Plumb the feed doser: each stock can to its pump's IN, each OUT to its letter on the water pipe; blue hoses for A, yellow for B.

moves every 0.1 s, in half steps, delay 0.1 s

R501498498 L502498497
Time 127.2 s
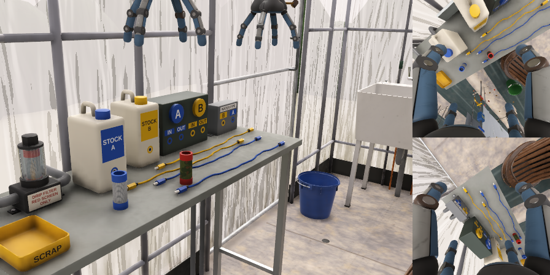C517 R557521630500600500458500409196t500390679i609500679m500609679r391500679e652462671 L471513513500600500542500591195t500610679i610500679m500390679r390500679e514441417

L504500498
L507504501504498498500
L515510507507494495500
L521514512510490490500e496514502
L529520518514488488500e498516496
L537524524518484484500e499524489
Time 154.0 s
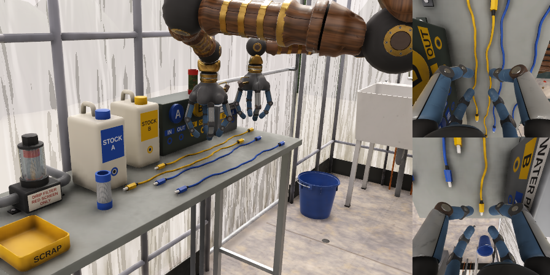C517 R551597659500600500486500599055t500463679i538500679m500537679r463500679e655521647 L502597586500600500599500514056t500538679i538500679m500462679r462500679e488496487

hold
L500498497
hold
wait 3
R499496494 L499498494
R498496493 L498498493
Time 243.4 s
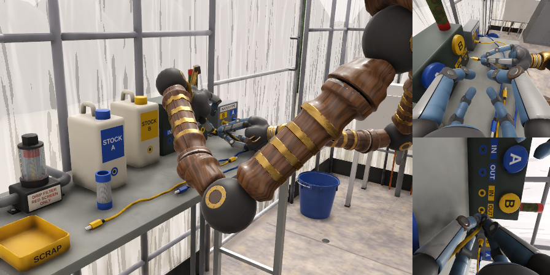C517 R518601603413512549527429565001t500491681i508500683m501512683r488499682e678600598 L499580569532553579580440508044t500532679i532500679m500468679r469500679e512588427

R495502503
R488506509
R485504509
R487500507
R489500507
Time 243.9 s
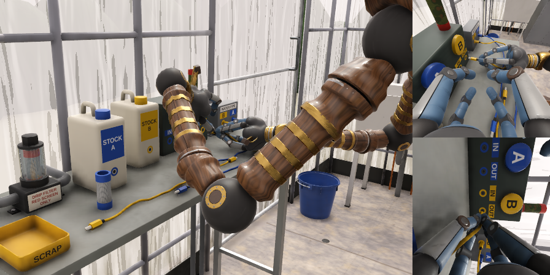C517 R515601604414512549527429565001t500491681i508500683m501512683r488499682e676601597 L499580569532553579580440508044t500532679i532500679m500468679r469500679e512588427

R492500507e491498505
R493498505
R495498506
R495500506
R494500508499498502500
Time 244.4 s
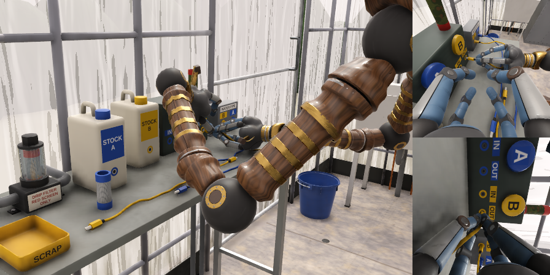C517 R513602606414513549527429566001t500491681i508500683m501512683r488499682e674600599 L499580569532553579580440508044t500532679i532500679m500468679r469500679e512588427

R494502511497498498500
R495504513498500496500
R490502515497500498500
R486500515
R485498516
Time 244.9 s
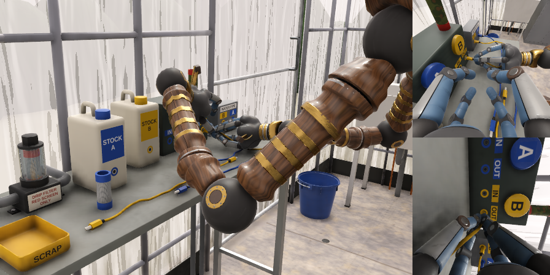C517 R511602608414516548524431568001t500491681i508500683m501512683r488499682e672599601 L499579569532553579580440508044t500532679i532500679m500468679r469500679e512588427

R485496516
R482498519
R480500520
R482500519t500538471i443499452m499447453r554500454
Rt500537472i444499454m499448455r552500456
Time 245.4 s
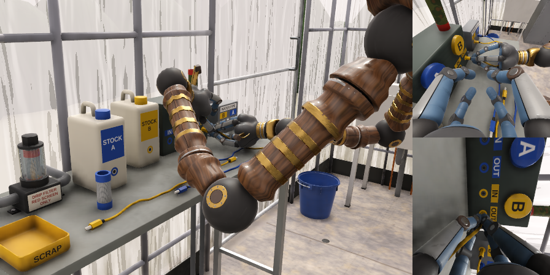C517 R509602610414517548524431568000t500491681i508501683m501511682r489500682e670598601 L499579569532553579580440508044t500532679i532500679m500468679r469500679e512588427

R494500511t500534475i448499460m499452461r548500461
R502500504t500530479i453499467m499457467r544500468
R507500498t500529480i455499468m499458468r542500469e504498501
R511500493502500501500t500530479i453499467m498457467r543500468
R508500493t500531479i452499466m498456466r544500467
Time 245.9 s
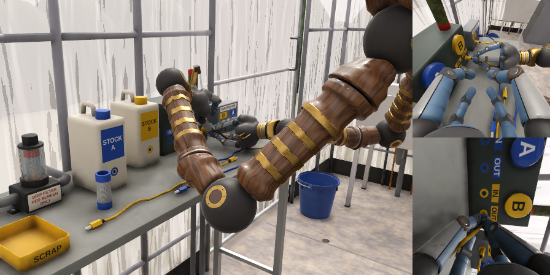C517 R510602609414517548524431568000t500491681i509501683m502511683r489500682e671598601 L499580569532553579580440508044t500532679i532500679m500468679r469500679e512588427

R505498494502500501500t500532478i451499465m498455465r545500466
Rt500532477i450499463m498454463r546500464
Rt500533476i449499462m498453462r547500463
Ri448499461m498452461r548500462
Rt500534475i447499459m498451460r549500461
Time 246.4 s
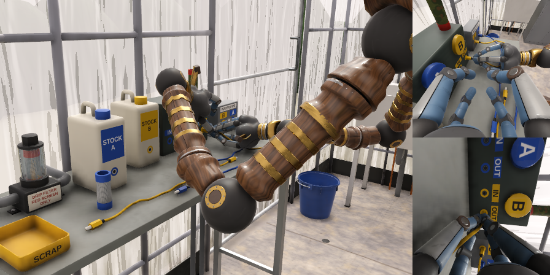C517 R511603609414516548524430567000t500492681i509501683m502512683r489500682e672599601 L499580569532553579580440508044t500532679i532500679m500468679r469500679e512588427

Rm498452460r548500461
R502498497t500521484i462499474m498466473r534500474
R501498498t500498495i494499491m498495491r501500494
Rt500479498i520499497m498518496r481500497
Rt500476500i524499498m498521498r477500499
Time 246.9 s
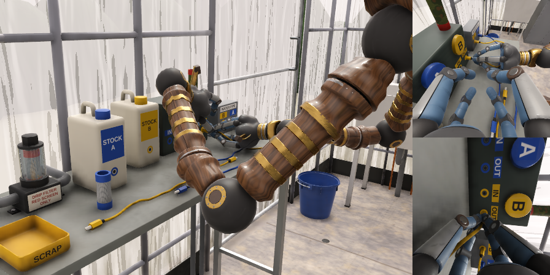C517 R510603609414516548524430567002t500491679i510501683m502512681r488500681e672599601 L499580569532553578580440508044t500532679i532500679m500468679r469500679e512588427

Ri524500498m499521500r480500499
R504498498t500494500i511500499m500509501r491500500
R509488495t500499500i503500499r499500500
R517476488
R524456483t500503499i497500499m500497499r502500499
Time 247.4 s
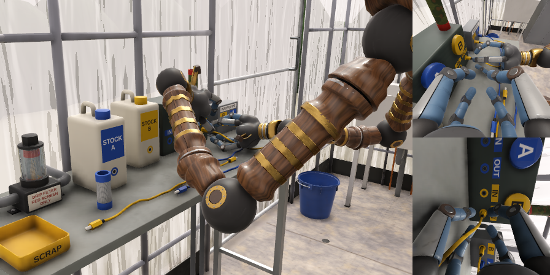C517 R511602608414516548524430568045t500468679i533500678m500533679r467500678e673599601 L499580569532553579580440508044t500532679i532500679m500468679r469500679e512588427

R526442480t500501500i499500500m500499500r501500500e506486518
R526438480t500499500e502484520
R524444483e500488516
R513466490
R504488495
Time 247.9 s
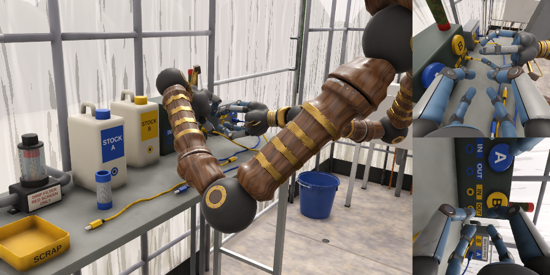C517 R518588604414516548525430567044t500468678i531500678m500532679r468500678e675595605 L499580569532553579580440508044t500532679i532500679m500468679r469500679e512588427

hold
hold
hold
R512490494498492499500 L507494485493502502500
R523482490498482496500 L511496473485504506500
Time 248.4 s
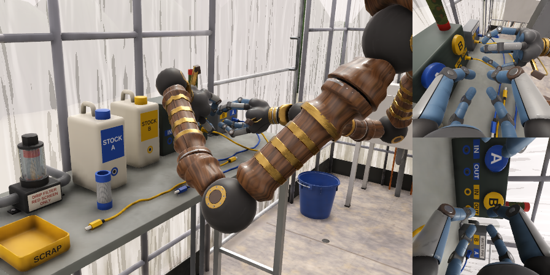C517 R518586603413516547524431568044t500468679i531500678m500532679r468500679e675595605 L499580569532554578580440508044t500532679i532500679m500468679r469500679e512588427

R523488490499472494500 L518512474477506513500
R516498492498466493500 L526534480470510515500
R511504496498464493500e539406576 L525542487468510515500
R508508499498462493500e532396576 L522538492468508515500
R508510499499462492500e522390573 L518532494468508518500
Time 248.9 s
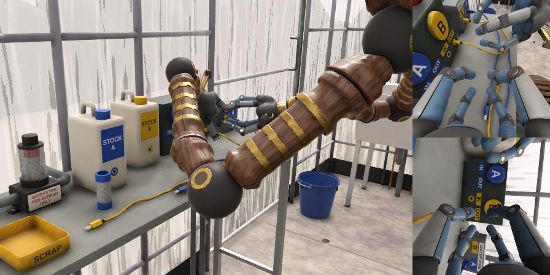C517 R522586600405522522501431572044t500468679i532500678m500532679r469500679e685578620 L504587563529574560587453516044t500532679i532500679m500468679r469500679e505580427

R507508498499462492500e510386569 L514524495468510518500
R506506499499462492500 L510516497468510518500
R504504501499462492500 L507512498470508519500e455432554
R504502501500464490500 L507508498470508519500
R503500500502464491500 L505504497470510519500
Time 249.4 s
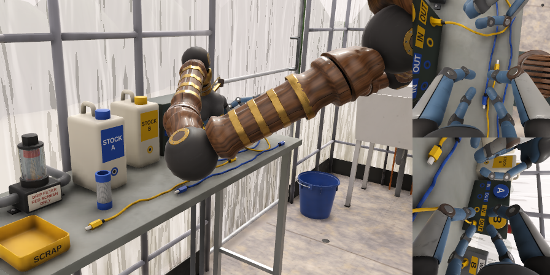C517 R523588599405529489472432568044t500468679i531500678m500532679r469500679e688550637 L506594561518592533595474519044t500532679i532500679m500468679r469500679e493565438

R503498500502462491500 L505502497470510519500
R503498500502462491500 L505500497471508518500
R504496498503464492500 L508502496475508516500e478434557
R502496497503464492500 L507508495479506514500e478428544
R504496495505464491500 L504518495484504510500e490456533
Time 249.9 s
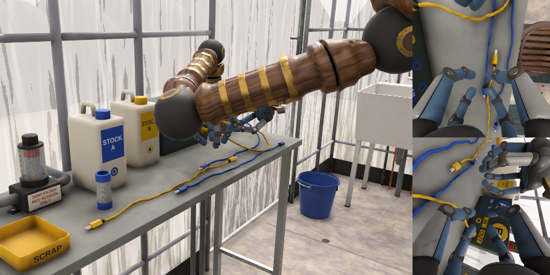C517 R525589598416536459446434552044t500468679i532500678m500532679r469500679e678521646 L507595560504600507599495515044t500532679i532500679m500468679r469500679e486549454

R504498495506466492500 L502526497491502505500e501492521
R504502495505470494500 L501520496496502502500e503502510
R504504495504474495500
R504510495502480497500
R502516497502486497500
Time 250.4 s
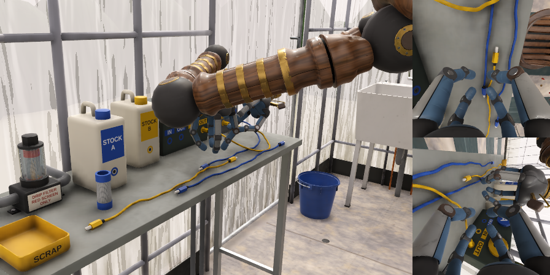C517 R526590597433542439430436532044t500468679i532500678m500532679r469500679e663504648 L507600559500600500599500514044t500532679i532500679m500468679r469500679e485543458

R502512497501492498500
hold
hold
hold
R500498497
hold
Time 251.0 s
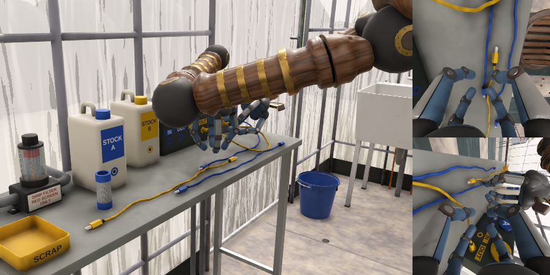C517 R527592597436543436428436528044t500468679i532500678m500532679r469500679e659504648 L507600559500600500599500514044t500532679i532500679m500468679r469500679e485543458

R497498495 L498500496
hold
hold
hold
L501518496502504501500
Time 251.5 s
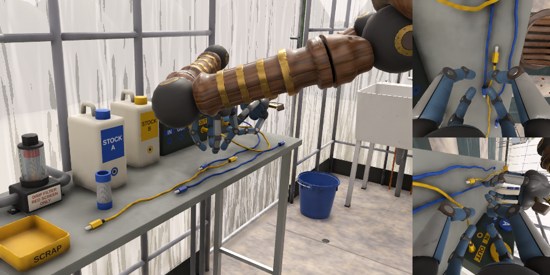C517 R526592596436543436428436528044t500468679i532500678m500532679r469500679e659504648 L507600559500600500599500514044t500532679i532500679m500468679r469500679e485543458

L501536496500510503500
L500544497500510500500
R500498497 L497542500500506500500
L487530507
L476512517e500496516
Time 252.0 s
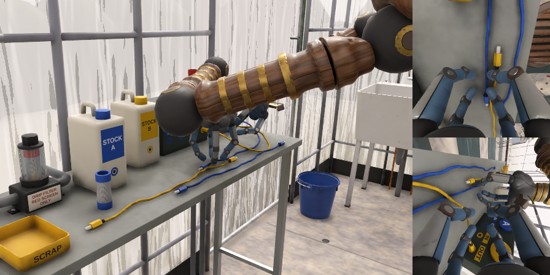C517 R526592596436543436428436528044t500468679i532500678m500532679r469500679e659504648 L507610559500600500600500507044t500532679i532500679m500468679r469500679e486548457

L471502521r499500500e498488519
L474500517
L483498509
hold
Lt500499500
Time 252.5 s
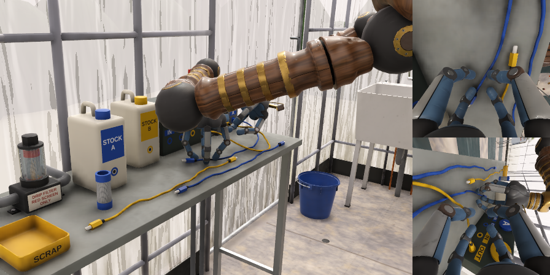C517 R526592597436543436428436528044t500468679i532500678m500532679r469500679e659504648 L500611564500600500600500507044t500532679i532500679m500468679r468500679e486546461

hold
hold
hold
hold
hold
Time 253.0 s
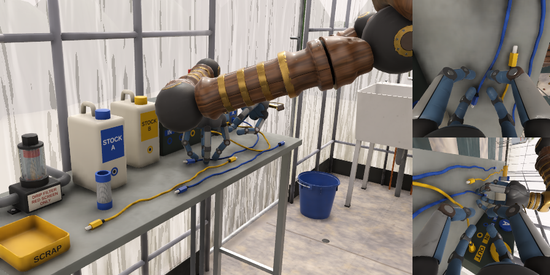C517 R526592597436543436428436528044t500468679i532500678m500532679r469500679e659504648 L501611564500600500600500507043t500532679i532500679m500468679r468500679e486546460

hold
hold
L501480496500502500500
L499460492500504500500
L484454482500510500500
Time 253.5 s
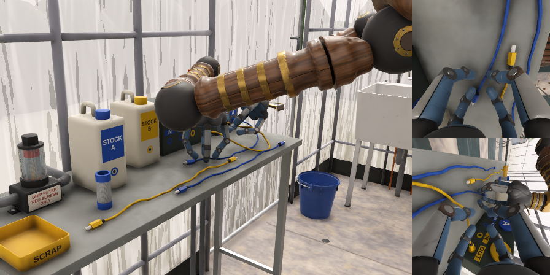C517 R526592597436543436428436528044t500468679i532500678m500532679r469500679e659504648 L500608564500600500600500506043t500531679i532500679m500468679r468500679e486546460

L467458471500516500500
L456462468500520500500e485468470
L456468468500520500500
L461476472500516500500
L472480478498514499500t500501500
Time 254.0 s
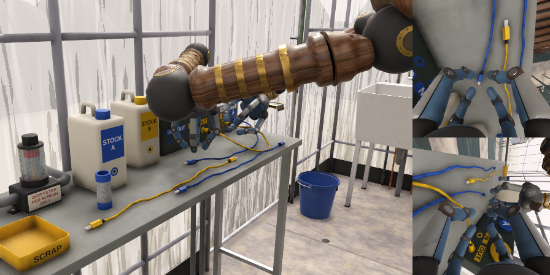C517 R526592596436543436428436528044t500468679i532500678m500532679r469500679e659504648 L491598557499600501600501491043t500531679i532500679m500468679r468500679e483539453

L485488486
hold
hold
hold
hold
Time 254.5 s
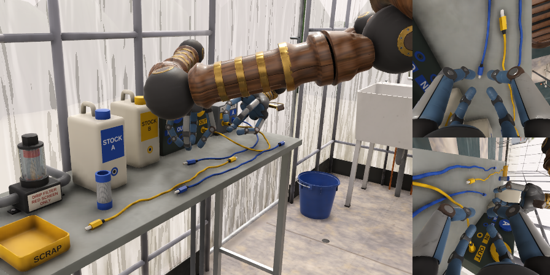C517 R526592597436543436428436528044t500468679i532500678m500532679r469500679e659504648 L488596555500600500599500486044t500532679i532500679m500468679r468500679e482537451

L498508499502512501500
L497518500502522501500
L497528500500524500500
L497536500500520500500e503510505
L498542499e505514504
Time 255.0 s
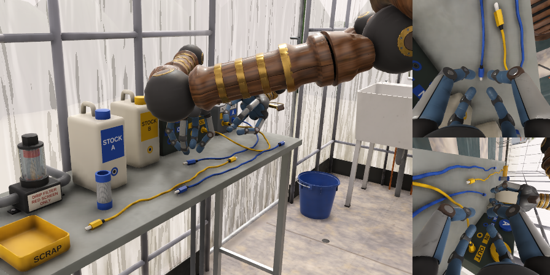C517 R526592596436543436428436528044t500468679i532500678m500532679r469500679e659504648 L487601555500600500596500472044t500532679i532500679m500468679r468500679e482538451

L501542498500504500500e506520502
L502536497e506520502
L500528497e505514504
L500516497
hold
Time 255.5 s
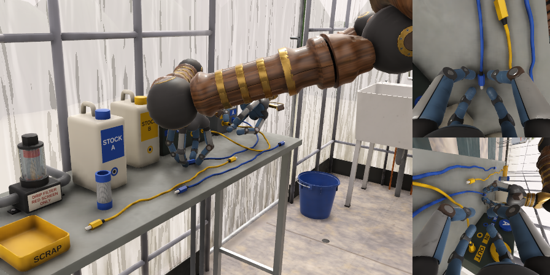C517 R526592596436543436428436528044t500468679i532500678m500532679r469500679e659504648 L487611555500600500595500469044t500532679i532500679m500468679r468500679e483542451

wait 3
Rt500501500 Lt500495500i495500500m500504500r504500500
Rt500505498i493500497m500493497r507500497
Rt500501500i499500500m500498500r501500500 Lt500495500i495500500m500504500r505500500
Rt500502500i497500499m500496499r503500499 Lt500495500i495500500m500505500r505500500
Rt500508496i488500494m500488494r512500494 Lt500495500i495500500r505500500
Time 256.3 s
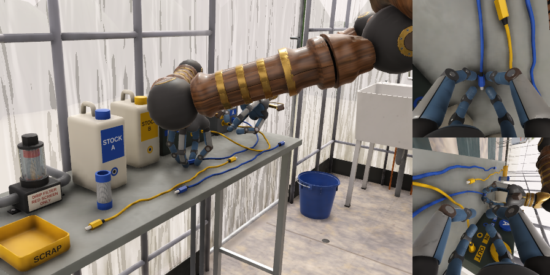C517 R526592596436543436428436528038t500471678i528500677m500528677r472500677e659504648 L487611555500600500595500469036t500527679i527500679m500472679r472500679e483543451

Rt500499500i501500500m500500501r499500500 Lt500495500i495500500m500505500r505500500
Rt500505498i493500497m500493497r507500497 Lt500497500i494500500m500505500r505500500
Rt500496503i507500504m500507504r494500504 Lt500501500i500500499m500505500r505500500
Rt500501500i499500500m500498499r501500500 Lm500505500r505500500
Rt500507496i489500495m500489494r511500495 Lm500505500r505500500
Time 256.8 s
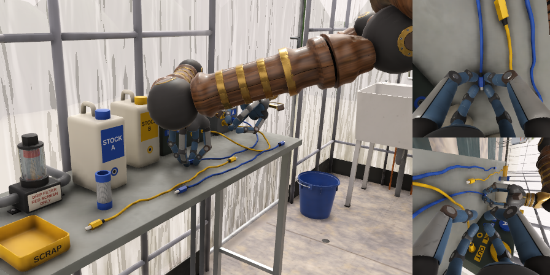C517 R526592596436543436428436528029t500474677i523500675m500523676r477500675e659504648 L487611555500600500595500469024t500523679i523499680m500479679r479500679e483542451

Rt500498501i503500502m500504502r496500502 Lm500505500r500500499
Ri507500504 Lt500495498i494500498m500506497r506499497
Lt500487494i483500492m499516490r517499490
Lt500486493i482500490m499517488r519499489
Lt500490494i486501492
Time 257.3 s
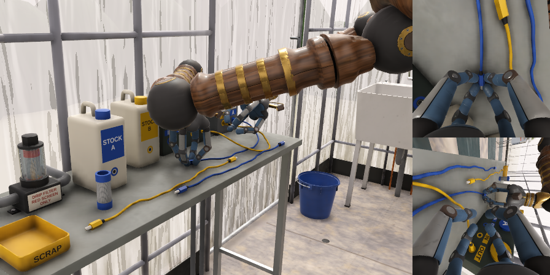C517 R526592596436543436428436528036t500472678i527500678m500527678r473500678e659504648 L487611555500600500595500469016t500520678i519499677m501485678r484501677e483542451

Lt500492495i489504494m498512493r511499494
Lt500492495i488504493m498512493r511498493
hold
Li488505493
Lr511497494
Li487505493
hold
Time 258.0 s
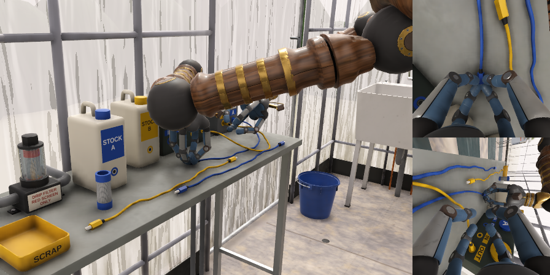C517 R526592596436543436428436528038t500471679i528500679m500528679r472500678e659504648 L487611555500600500595500469009t500517676i516497675m501488675r489501675e483542451

L501488498502500501500t500491495i486506491m498513492r512497492
L502470497503500502500t500489494i483506489m498516490r515496490
L501462496509500505500t500492496i487506492m497511493r511496493
L501470493521500509500m497511494
R494496485500504500500 L499482489527498514500
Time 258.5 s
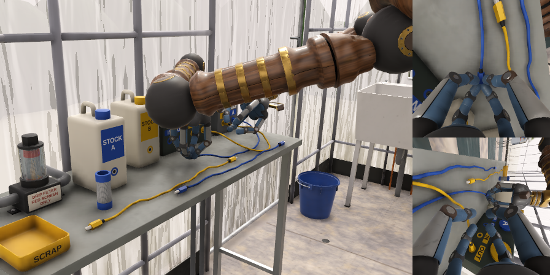C517 R526592597436543436428436528038t500471679i528500679m500528679r472500678e659504648 L487605555497600505595505469009t500517676i517498676m502489675r489501675e483541448

R481492462501514498500 L500488487529500515500t500491495i485506491m497512493r512495493e506522434
R472490448501520498500 L501492488530500513500i486507492m497510494r510495494e510524432
R470490444502522501500 L501492488530500513500i485507491m497512493r512495493
R469490443502522501500 L500492490532500515500
R469490443500522500500 L500494490530500516500t500492495i486507491m496510494r510495494
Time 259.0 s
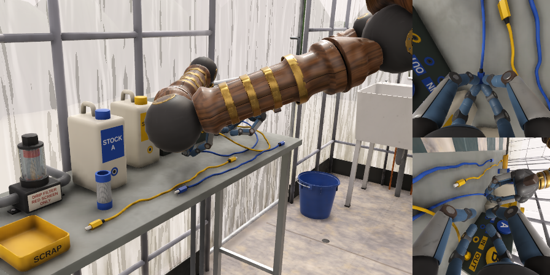C517 R520590586428544447433436538038t500471679i528500679m500528679r472500678e658506648 L487602554483593532593526473009t500517676i517498676m502489675r489501675e485547430

R470490441500522500500 L502494491529500515500
R469490443500522500500 L502494491527500514500
R470490444500522500500 L502494491524500511500e529536447
R470490444500522500500e459544494 L502496494521500509500t500491495i484508490m496511493r511494493
R472500448500520500500e455550490 L502496497515500507500t501492495i485508490m496510494r510494493
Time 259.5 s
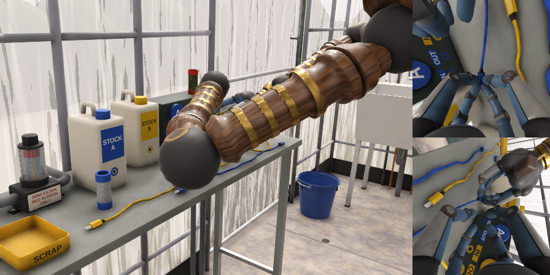C517 R510588571419544462442437551038t500471679i528500679m500528679r472500678e651514647 L486601552472580554588543482009t500517676i517498676m502489675r489501675e493559413

R473516456500516503500e457562487
R475534470500510503500e464566484 L501498498r510494494
R479550481500504500500e474564485
R483552489e481556485
R487546490e485548486
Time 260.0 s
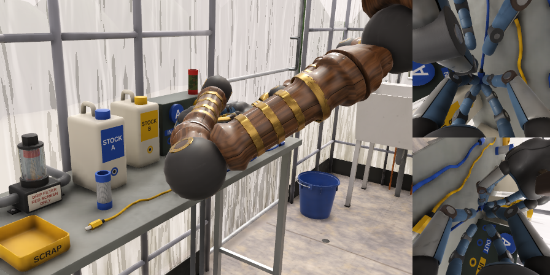C517 R503596563415544471447437557038t500471678i528500679m500528679r472500678e641529644 L486600552471577557588546484009t500517676i517498676m502489675r489501675e496562409

R491530493e487532490 Lt501492496m495509495
Re492516494
R501502498
R503498500
Lt501492496i484509490r510493494
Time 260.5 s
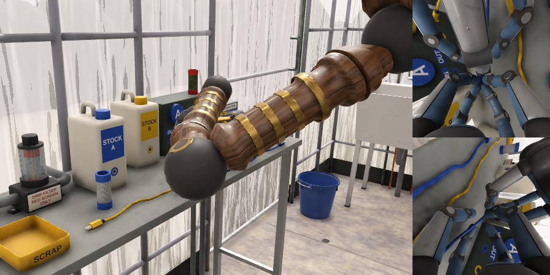C517 R501602562415544471448436557038t500471678i528500679m500528679r472500678e640537642 L486600552471577557588546484009t500517676i517498676m502489675r489501675e496562409

hold
hold
R504498501 L502498501
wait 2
L503500500t501491495i484510489m494508495r510493494
hold
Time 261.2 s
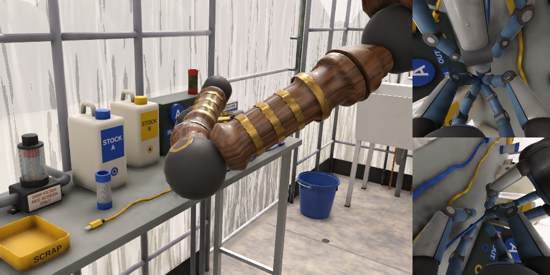C517 R501602562415544471448436557038t500471678i528500679m500528679r472500678e640537642 L486600553471577557588546484009t500517676i517498676m502489676r489501675e496562410

Rt500502500i498500500m500497500r502500500
R497498498t500504500i495500500m500495500r504500500
R492498494t500504500m500495500r504500500
R489498491t500504500i495500500m500495500r504500500
R488498493t500504500i495500500m500495500r505500500
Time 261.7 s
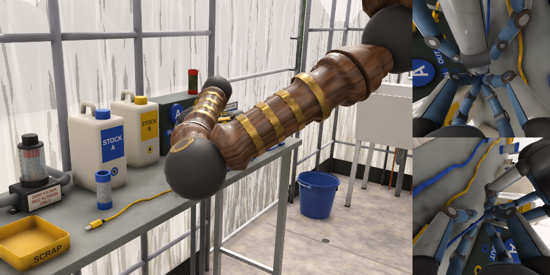C517 R500602561415544471447436557030t500475679i525500679m500524679r474500679e639537641 L486601553471577557588546484009t500517676i517498676m502488676r489501675e496562410

R488498493t500504500i495500500m500495500
R489498494t500504500i495500500m500494500r505500500e482498496
Rt500504500i495500500m500494500r505500500e487498497
Rt500504500i495500500m500494500r505500500 Lt501491495r510492494
R501498498t500504501i494500500m500494500r505500500 Lt501491495m493508496
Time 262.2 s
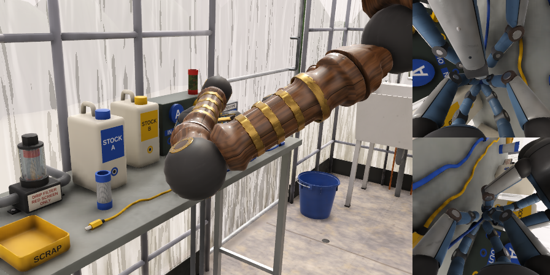C517 R497602560415544471447437557016t500481679i518500679m500517679r481500679e635537641 L486601553471577557588546484009t500517676i517498676m502488676r489501675e496562410

Rt500504501i494500500m500494500r505500500 Lt501492495i483510489
Rt500505500i494500499m500493499r505500500 Lt501492495
Rt500506499i493500499m500492500r506500499 Lt501492495
Rt500507499i492500500m500491500r506500499 Lt501492495
Rt500507499i491500500m500494499r507500499 Lt501492495r510492493
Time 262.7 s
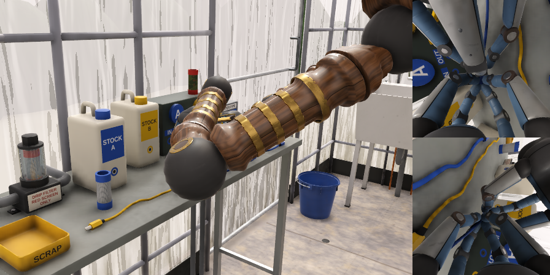C517 R497602560415544471448436557005t500486680i512500681m500510681r487500680e635537641 L486601553470577557588546484009t500517676i516498676m502488676r489500676e496562410

Rt500504497i489501498m500498497r509500500 Lt501490494i481510486m493511493r513492491
Ri494501497r510500499 Lt501488493i478510484m493514491r516493489
Rt500515492i484501491m501484492r516500490 Lt501487492i476510482m493516489r518493487
Rt500529484i464501475m501462478r535500473 Lt501487492m493516490
Rt500539473i448500456m501446458r549500454 L506496499t502487492i475510482
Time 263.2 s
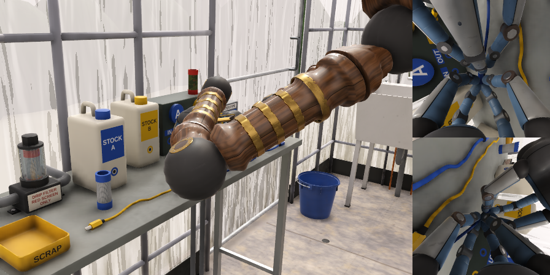C517 R497601560415544471448436557006t500486681i510500683m499511682r488500684e635537641 L486601552470577557587546484008t500516675i516498676m502488676r489500675e496562410

R500500500t500539471i444499450m500442450r552498450 Lt502487493
Rt500538471m500441448 Lt502487493
Lt502487492i475510481
Lt501490494i479505485m496512493r515496490
Lt500496498i492504496m498505498r506498497
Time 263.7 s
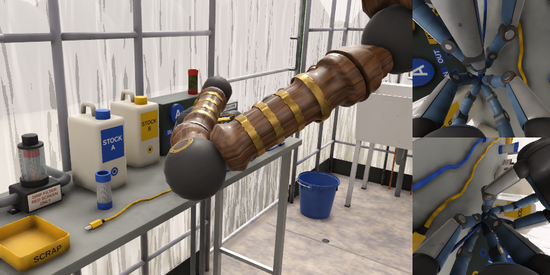C517 R497601560415544471448436557001t500490680i509501682m500511684r489503682e636537641 L486601552470577557588546484008t500516676i517498676m502489676r489500675e496562410

Lt500501500i501500500m500499500r499500500
Lt500501500m500499500r499500500
Lt500502500i502501500m500498500r498499500
Lt500504500i505501500m500495500r495499500
Lt500509501i509501501m499488501r488500501
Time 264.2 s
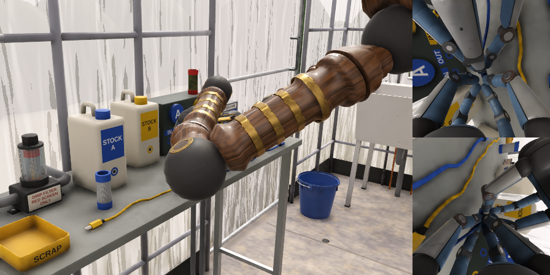C517 R497602560415544471448436557001t500490680i508501682m500511684r489503681e635537641 L486601552470577557588546484011t500517676i518498676m502487676r488500676e496562410

Lt500512502i512501502m499485502r484500502
Lt500509502m499487502r487500502
Lt500505502m499492502r492500502
Li502501501r496500501
Li501501501m500498501
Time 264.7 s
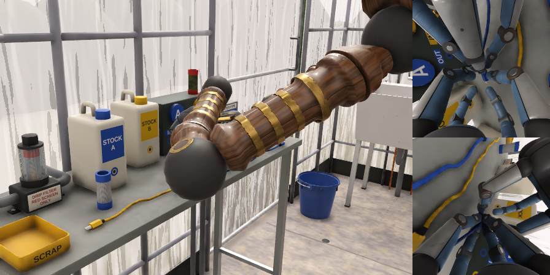C517 R497602560415544471447436557001t500490680i508501682m500511684r489503681e635537641 L486601552471577557588546484040t500530678i530499678m500471678r471500678e496562410

hold
L502490491
L499480482
L492474471
L482472465
R504498501 L476474463e500474464
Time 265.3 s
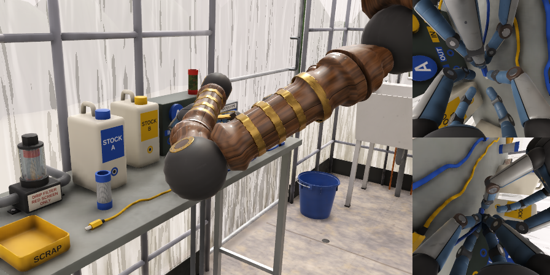C517 R497602560415544471447436557001t500490680i508501682m500511684r489503681e635537641 L485597549471576557588546484043t500531679i532500679m500469679r469500678e496561406

R508496503 L476478466e499472466
R512484507499510502500 L478476473499498494500
R516472512499520504500 L480474480498494486500
R510472516499528504500e516536492 L490476490497488478500
R505480517500534503500 L498478499497486472500
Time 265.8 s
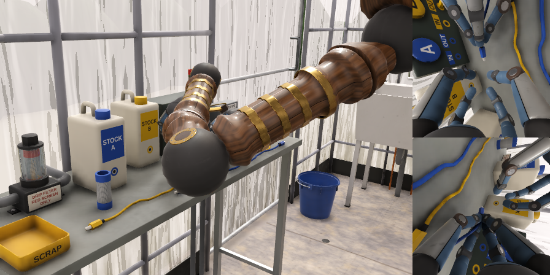C517 R499599562413543477453436560001t500490680i508501682m500511684r489503681e639540641 L479591541473578557590541486043t500531679i531500679m500469679r469500678e496554398

R499486514501536506500 L502480507498486470500
R497490513501538506500 L504482508498486470500
R496492512501538506500e478574463 L505484507499486469500
R496492512501538506500e468566460 L503484505502486468500
R496492515503538505500e465564454 L502486504505488468500
